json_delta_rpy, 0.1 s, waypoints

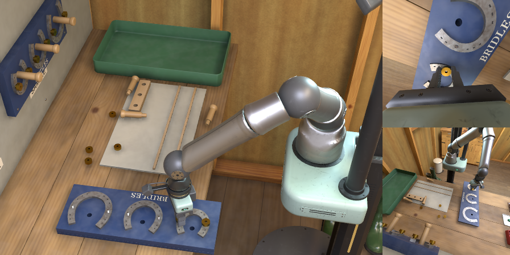R 420 335 52, 0 0 -100, 47 -88 0, 24. Base. Camera 193 1322 1373, 14 -71 -69, -98 -19 0

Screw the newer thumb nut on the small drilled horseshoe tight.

{"arm": {"position": {"x": 0.0, "y": 0.0, "z": 0.1}, "rotation": {"roll": 0.0, "pitch": 0.0, "yaw": 0.4}, "grip": 0.30}, "base": {"forward": 0.0, "left": 0.6, "turn_left": 0.0}}
